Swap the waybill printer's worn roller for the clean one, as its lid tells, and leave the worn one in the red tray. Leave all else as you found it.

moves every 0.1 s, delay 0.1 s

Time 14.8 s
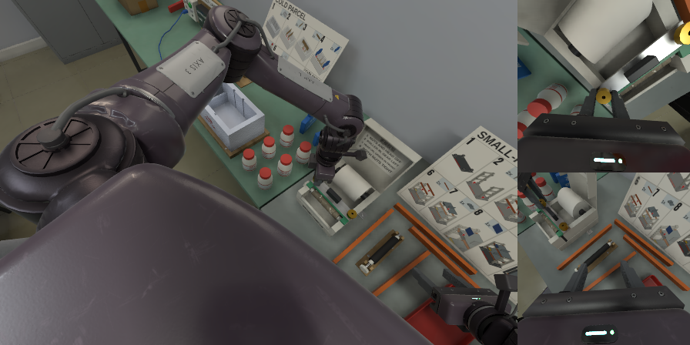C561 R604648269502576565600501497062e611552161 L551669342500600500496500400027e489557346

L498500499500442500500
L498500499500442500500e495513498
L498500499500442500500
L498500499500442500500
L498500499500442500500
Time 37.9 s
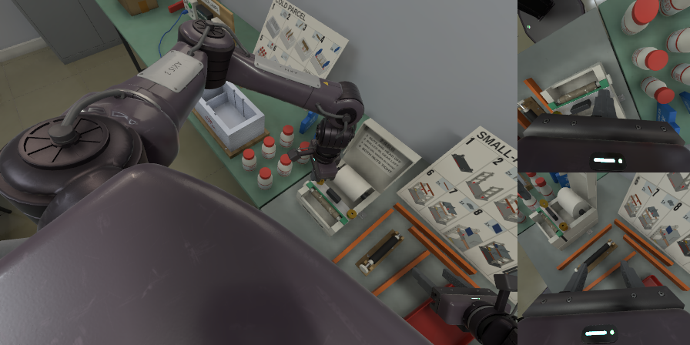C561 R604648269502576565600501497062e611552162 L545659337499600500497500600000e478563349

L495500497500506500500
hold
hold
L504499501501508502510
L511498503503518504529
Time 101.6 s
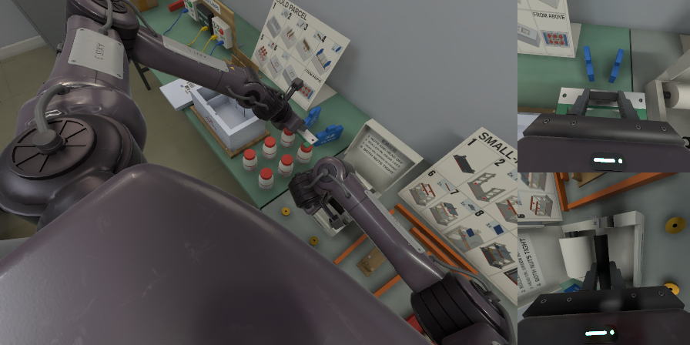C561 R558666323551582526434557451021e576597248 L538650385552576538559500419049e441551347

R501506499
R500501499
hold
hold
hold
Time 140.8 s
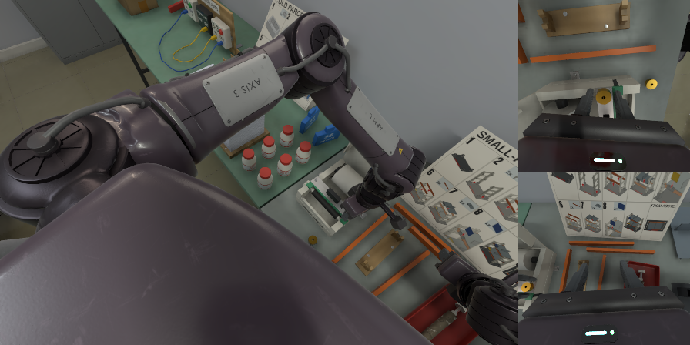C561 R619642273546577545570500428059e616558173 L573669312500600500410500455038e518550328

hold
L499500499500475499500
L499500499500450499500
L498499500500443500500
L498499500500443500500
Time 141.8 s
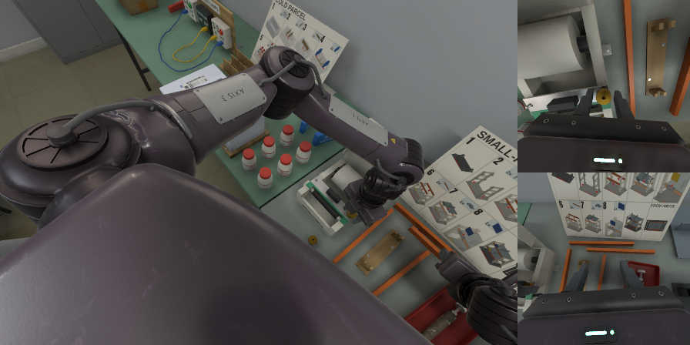C561 R619642273546577545570500428059e616558173 L573669312500600500547500412038e511564332

L499499499500442500500
L499499499500443500500
L498499500500443500500
L498500500500442500500e497511496
L499500500500442500500
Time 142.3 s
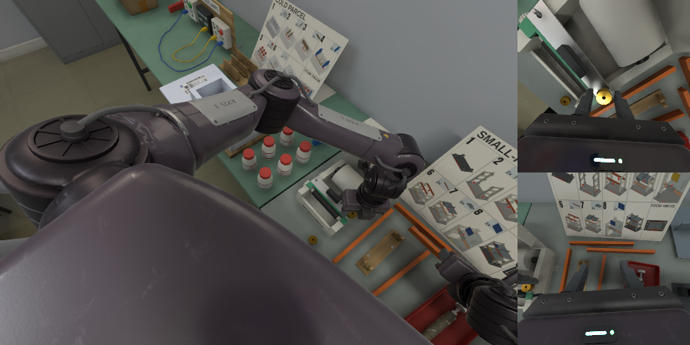C561 R619642273546577545570500428059e616558173 L573669312500600500600500493038e507574332

L499499499500443500500
L499499499500443500500e499509496
L499499500500442500500e501504498
L499499500500442500500e502500499
L498499499500442500500e502499499
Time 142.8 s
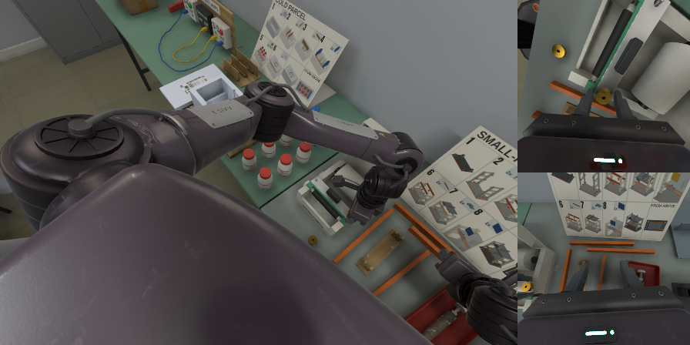C561 R619642273546577545570500428059e616558173 L573669312500600500540500592038e505579330

L499499500500443500500e501500498
L498499500500442500500e502500498
L498499499500442500500
L499499499500442500500e499508496
L498500500500446500462
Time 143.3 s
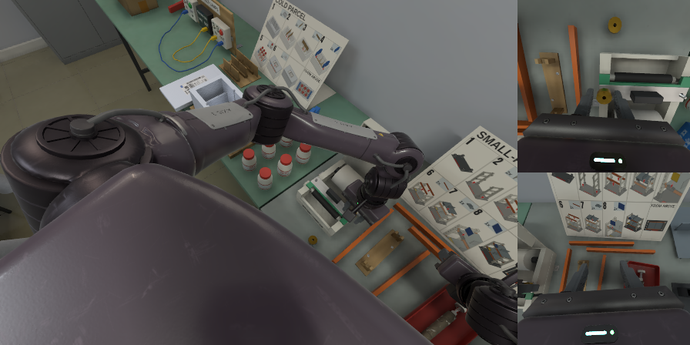C561 R619642273546577545570500428059e616559173 L573669312500600500445500583038e505580330

L499499500500467500500
hold
L499499500500499499500
hold
hold
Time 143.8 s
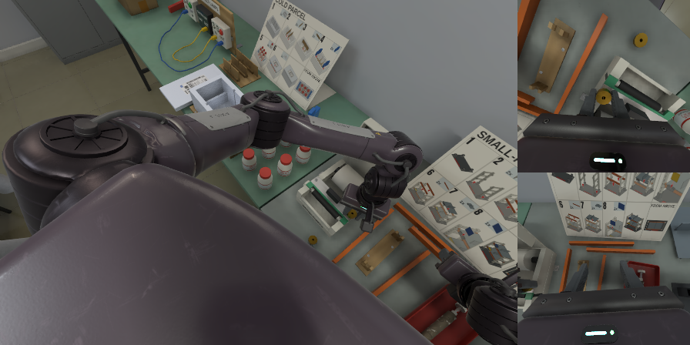C561 R619642273546577545570500428059e616558173 L573669312500600500411500545027e504582329

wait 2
L499499499500504500500
L499499499500525500500
L499499499500547500500
L499499499500556500500e507485504
L499499499500557500500
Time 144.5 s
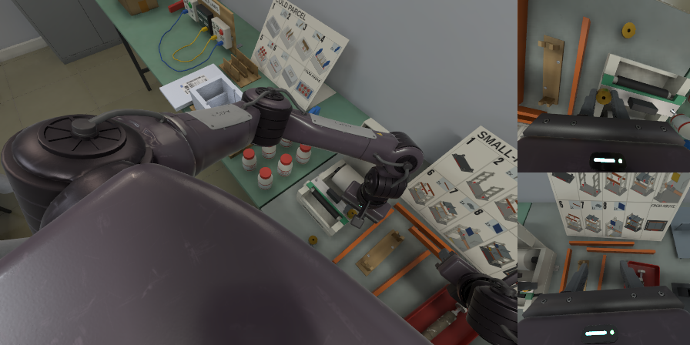C561 R619642273546577545570500428059e616558173 L573669312500600500433500575027e505580329

L499499499500558500500
L499499499500558500500
L499499499500558500500
L499499499500558500500e508483501
L499499499500558500500
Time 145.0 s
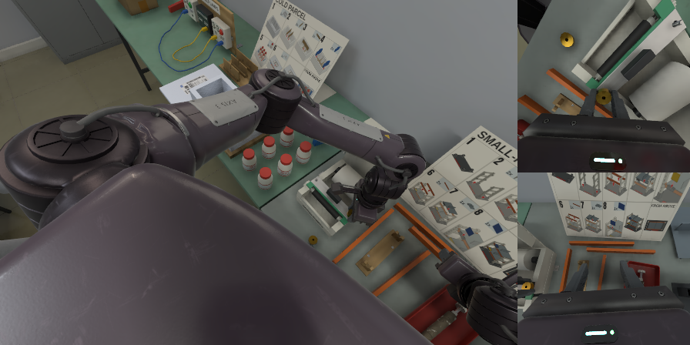C561 R619642273546577545570500428059e616558173 L573669312500600500537500593027e508573331

L499499499500558500500
L499499499500558499500
L499499499500557499500e509481499
L499499499500557500500
L499499499500558500500
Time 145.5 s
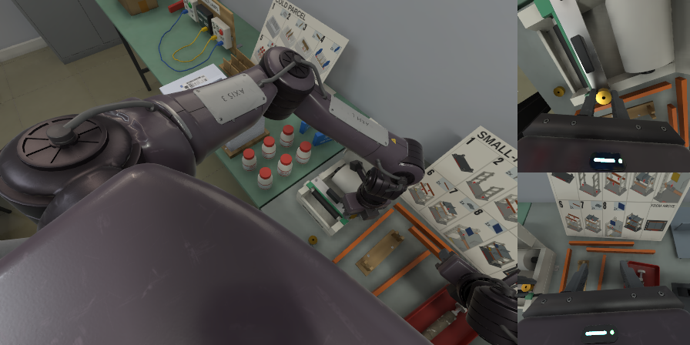C561 R619642273546577545570500428059e616558173 L573669312500600500598500518027e512563332

L499499499500558500500
L499499499500558499500
L499499499500558499500
L499499499500558500500
L499499499500558500500
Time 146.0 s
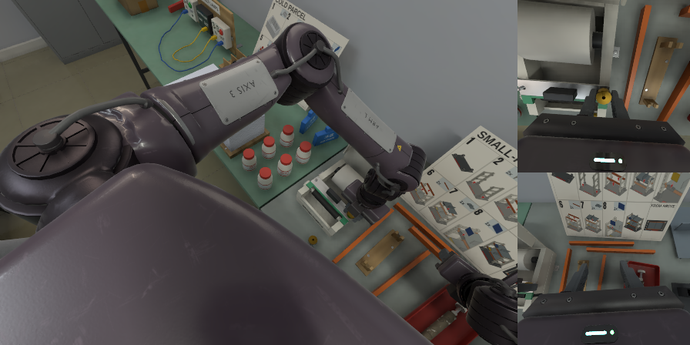C561 R619642273546577545570500428059e616558173 L573669312500600500550500413027e517554330

L499498499500558500500e504495496
L499498499500559499500e501501500
L500499499499559499500e501500499
L499499499500559500500e501502498
L497499500501555500500e500501499
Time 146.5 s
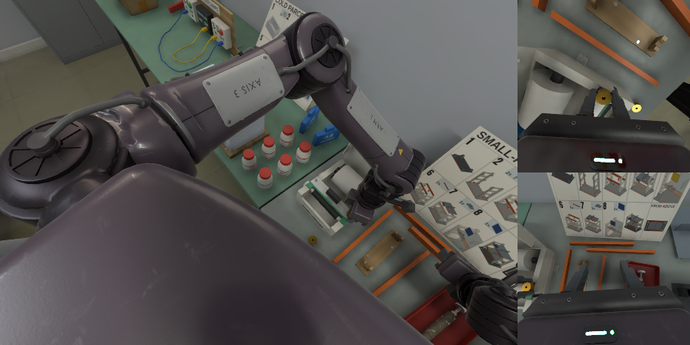C561 R619642273546577545570500428059e616558173 L573669311500600499445500416028e519550328

L498499500500534500500
L498499500500512500500
hold
hold
L498499501500508500500e498505501
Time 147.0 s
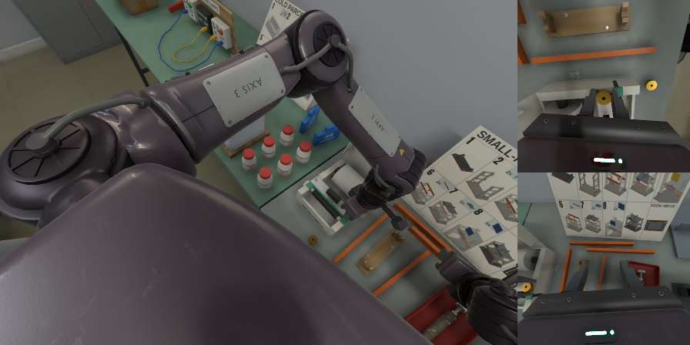C561 R618642273546577545570500428059e616558173 L573669312500600500411500455027e519550328

L498499500500515500500e497508502
L498499500500518500500
L499499500500517500500
L499499500500510500500
hold
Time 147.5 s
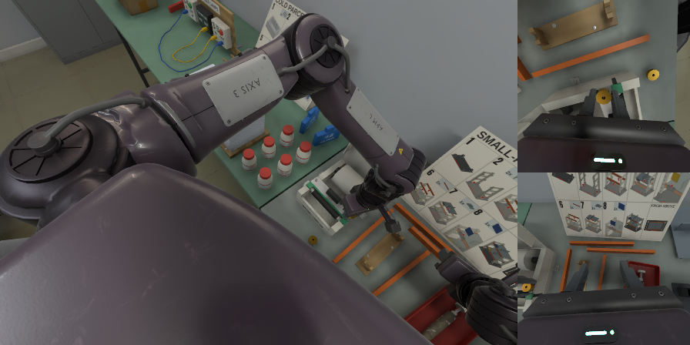C561 R619642273546577545570500428059e616559173 L573669312500600500403500474027e518551328

hold
hold
L499499500500500500511
hold
hold
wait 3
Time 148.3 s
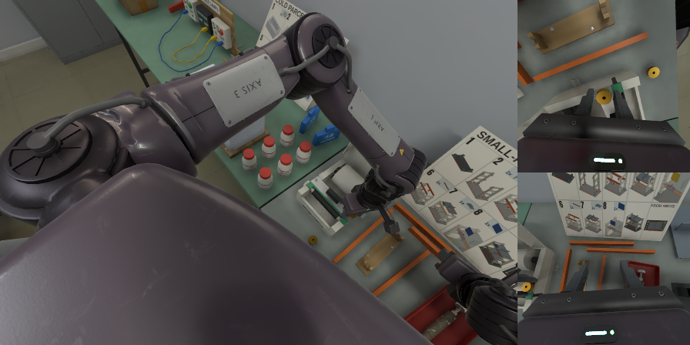C561 R619642273546577545570500428059e616559173 L574669312500600500402500480036e519550328

hold
hold
L498496500
L498492500
L498485499500489499500
L497479498500468499500
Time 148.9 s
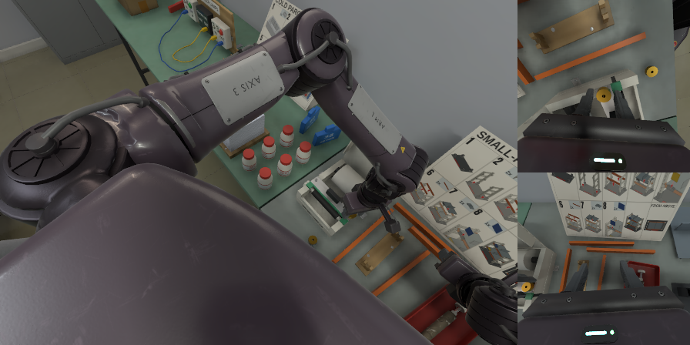C561 R618642273546577545570500428059e616559173 L573667312500600500403500477038e518549328

L490480496500455500500
L480488491499451501500
L472496486500450500500
L467501483500450500500
L464504481500450500500
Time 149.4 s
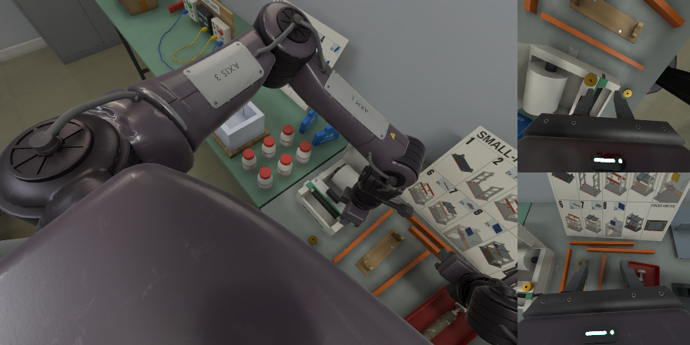C561 R618642273546577545570500428059e616559173 L564660307500600500455500411038e509551336

L463506481500450500500
L466512482500450500500e482520507
L472522485500450500500
L480530490500450501500
L490533496499450500500
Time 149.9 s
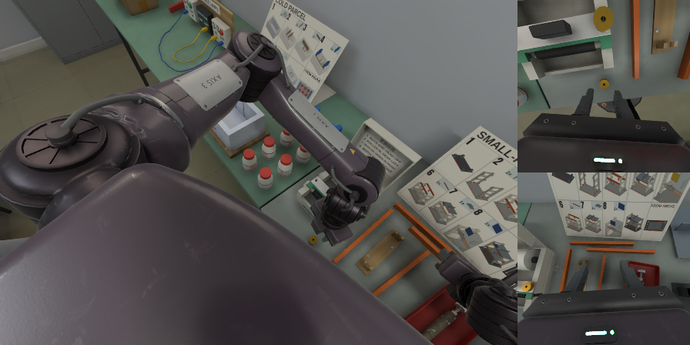C561 R619642273546576545570500428059e616559173 L548667298501600500539500408038e498563341

L497528499500450500500
L499519500500450500500
L499510499500462500500
L498503500500482500500
hold
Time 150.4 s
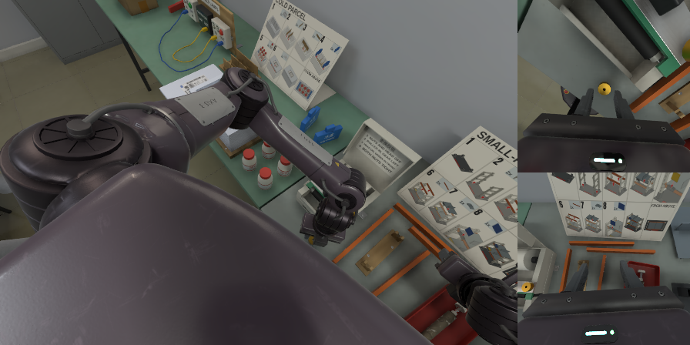C561 R619642273546577545570500428059e616559173 L546680297500600500596500473038e493578338

hold
hold
L500504500
L500508500
L499513499500501499500
L500516499
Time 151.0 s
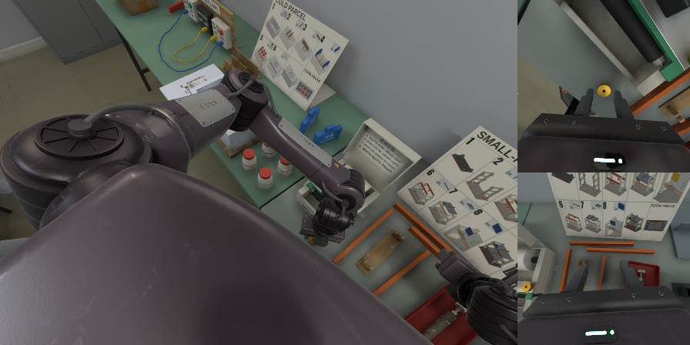C561 R619642273546577545570500428059e616559173 L546682297500600500597500476038e493579338

L499514500
L499509501
L499505500
hold
hold
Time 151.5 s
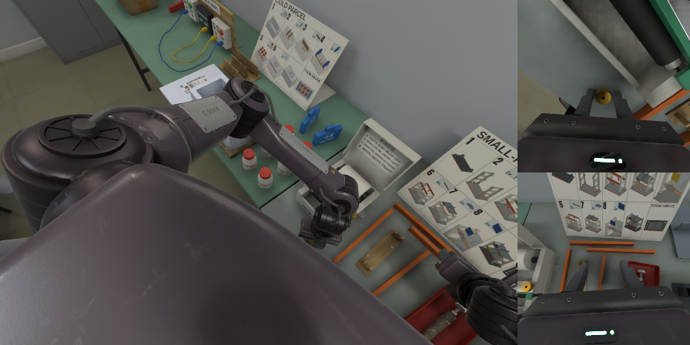C561 R619642273546577545570500428059e616559173 L546688297500600500597500476038e493582336

L499499500501500500462
hold
L499499500500500500500
hold
hold
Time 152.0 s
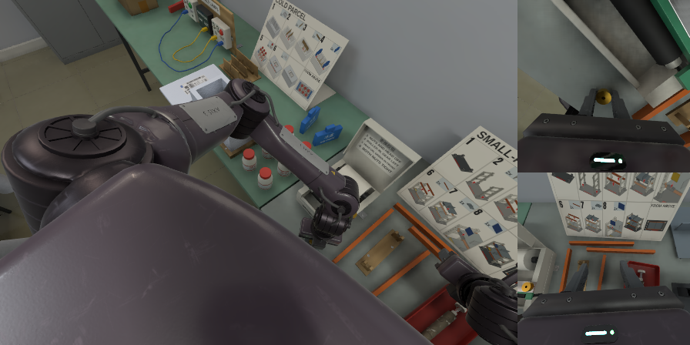C561 R619642273546577545570500428059e616559173 L546688297500600501597500476028e494582336

hold
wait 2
L498493500
L498486500500496500500
L499476500500478500500e496494506
L498466500500459500500e492495507
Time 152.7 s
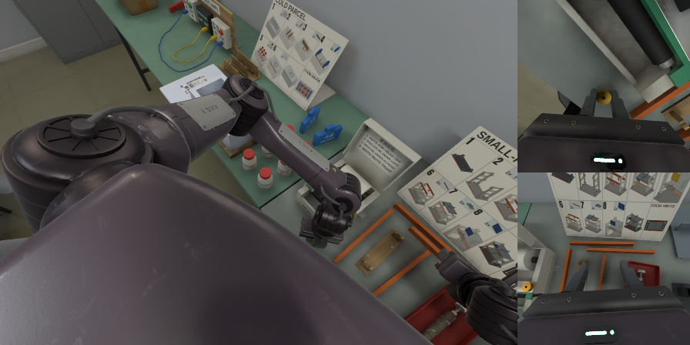C561 R619642273546577545570500428059e616558173 L546684297500600500599500483026e493581336

L499460500499451500500e491496506
L499460503499450500500e496490507
L500464513500450501500e502474512
L501470524500449501500e505459515
L502481534500449500500e497467513
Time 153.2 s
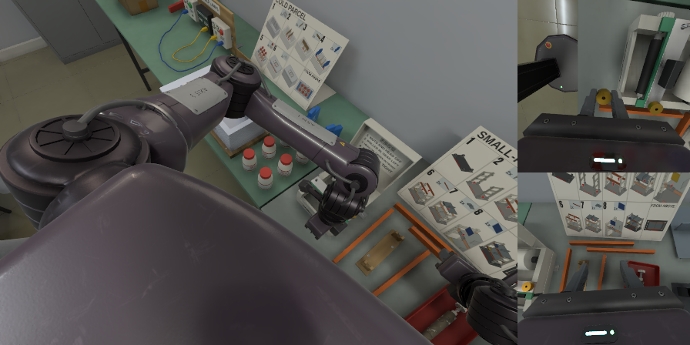C561 R619642273546576545570500428059e616559173 L547663301500600500572500569026e490574342

L503491540500449500500e490481510
L503496543499449500500e489489507
L503497543500449500500e489495505
L503497543500449500500e490500503
L503497542500449500500e491502502
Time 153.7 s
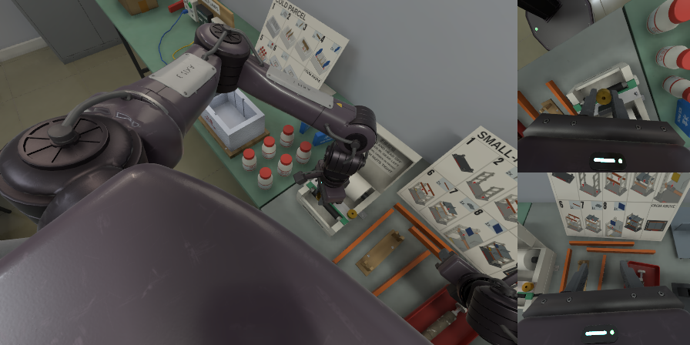C561 R619642273546577545570500428059e616558173 L549659324500600500482500598026e485563347

L503499539500449500500
L502501534500449500500
L501506523501449500500
L500510510501451500500
L499511502500469500500
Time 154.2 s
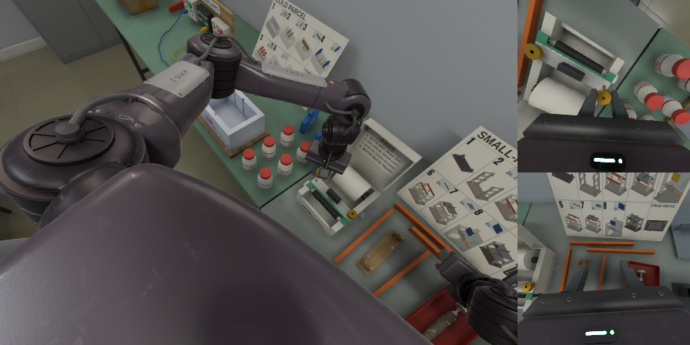C561 R619642273546577545570500428059e616558173 L551661341500600500408500539026e482567346

L499509500500489499500
L499504500
L498501500
hold
hold
hold
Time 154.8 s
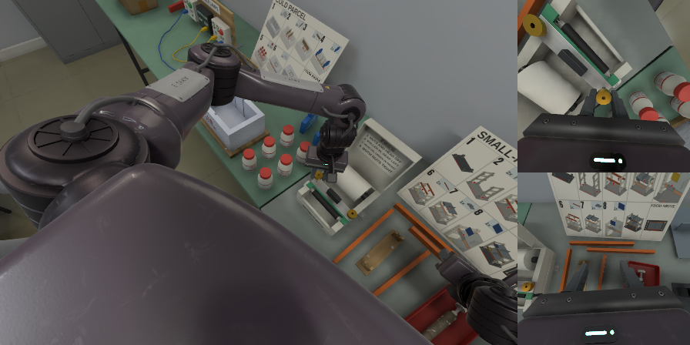C561 R619642273546577545570500428059e616558173 L551664342500600500402501521026e481571346

hold
L499499499
L500499499
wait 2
L498502499500500501500
L498505499e505498499
L498506499
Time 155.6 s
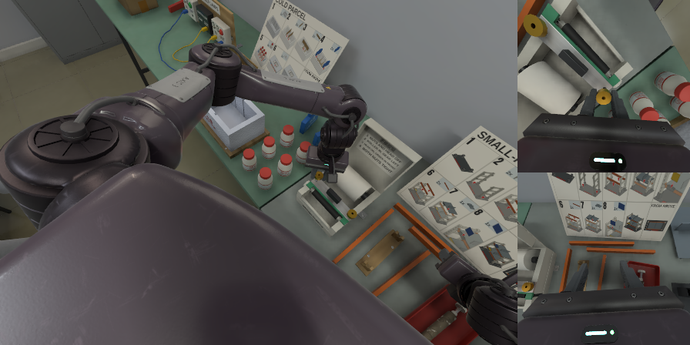C561 R619642273546577545570500428059e616558173 L551665342500600500402500521026e482571345

L499505500
L498506499
L498504499
L499502500
L499500500
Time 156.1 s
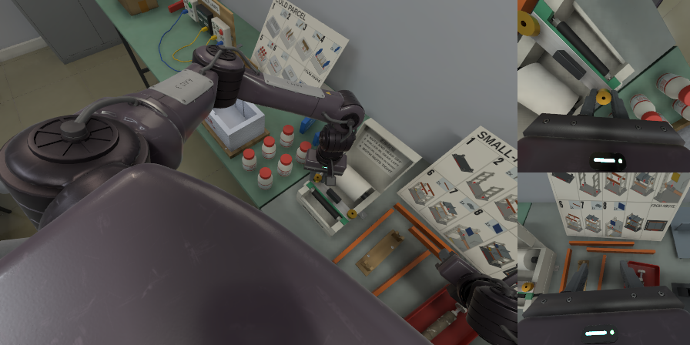C561 R619642273546577545570500428059e616558173 L551668342500600500402500521026e483571345

hold
hold
L499500500500524500500
L499500500500549500500
L499500499500557500500e507487502
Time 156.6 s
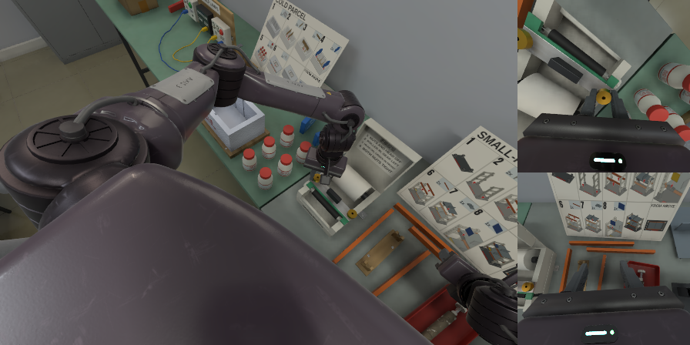C561 R619642273546577545570500428059e616558173 L551668342499600500411500545025e483571345

L499500499500558500500
L499500499500558500500
L499500499500558500500e509487501
L500500499500558500500
L500500499500558500500
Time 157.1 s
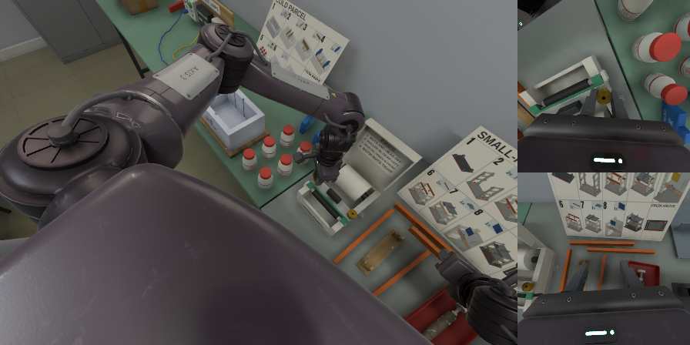C561 R619642273546577545570500428059e616558173 L551668342499600500490500600025e486563346

L500500499500558500500e511486499
L500500498499558500500
L499500498499558500500
L499500498500558500500e514484497
L499500498500558500500
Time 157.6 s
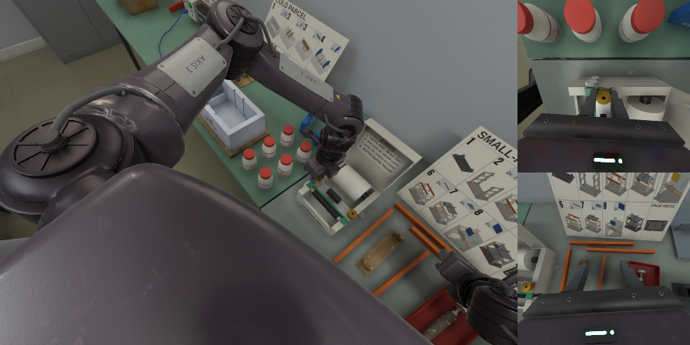C561 R619642273546577545570500428059e616558173 L551668342500600501590500543025e490555346

L499500498499558501500e511491496
L499500498500558501500e505500498
L499500498500558500500
L499500498499558500500e506499498
L498500498499558501500e501505499
